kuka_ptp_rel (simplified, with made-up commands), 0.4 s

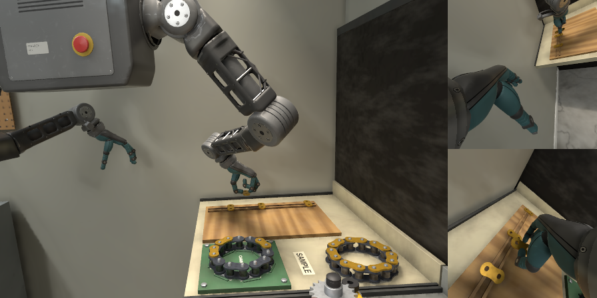R joints -1 42 -38 104 -1 -94 119, 373 -354 78, 1 -1 -100, 23 -97 1, 8, tips 17 31 106, 18 63 108, 6 44 64, -10 42 57. L joints -17 21 -17 130 27 -71 -18, 352 121 209, -1 -1 -100, -71 71 0, 96, tips 15 12 123, 21 -106 124, 4 -106 125, -13 -107 122. Torso joints 608. Base. Camera -713 -439 456, 97 14 -18, 14 -99 -5

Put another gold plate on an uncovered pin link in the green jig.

R: PTP_REL {A1 -14.66, A2 18.43, A3 -5.67, A4 14.45, A5 -8.19, A6 16.31, A7 1.33}
R: GRIP(0.0)
R: SET_middle({middle_x 0.0, middle_y 0.6, middle_z -1.1})
R: SET_ring({ring_x 0.0, ring_y 0.9, ring_z -0.7})
L: PTP_REL {A1 0.01, A2 0.07, A3 0.10, A4 0.01, A5 0.09, A6 -0.03, A7 -0.04}
